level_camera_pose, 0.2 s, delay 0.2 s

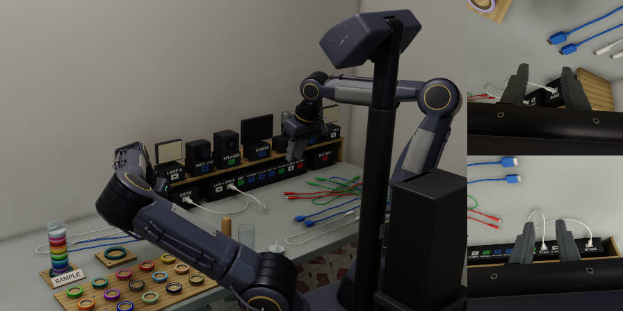R 174 546 1535, -20 95 24, -79 0 -62, 25. L -203 668 1444, 21 84 50, -93 1 37, 39. Base. Camera 1593, 0 34 94, 100 0 0
R543636634480595524421500438025 L449667611521584550407501537039 B500500500

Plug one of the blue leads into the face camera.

L442680628547577543432500574039
